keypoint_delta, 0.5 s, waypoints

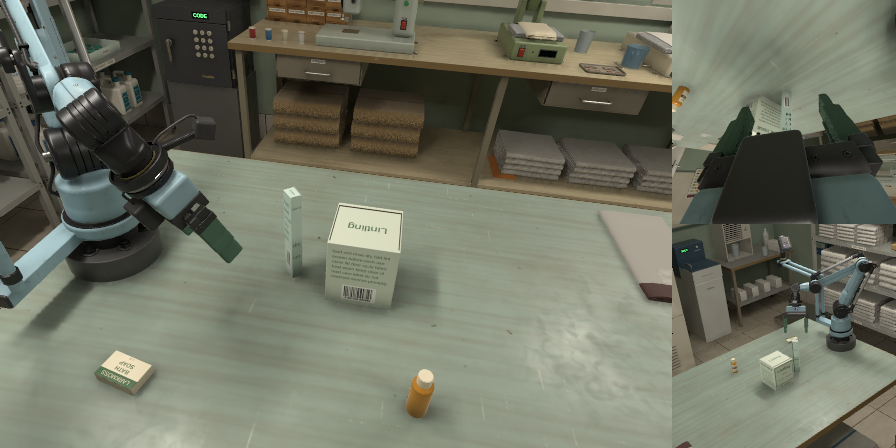R -161 377 459, 38 90 24, -72 12 68, 94. Camera 1386, 3 60 80, 100 -5 0

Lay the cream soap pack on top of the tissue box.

R479520473432528434399519390
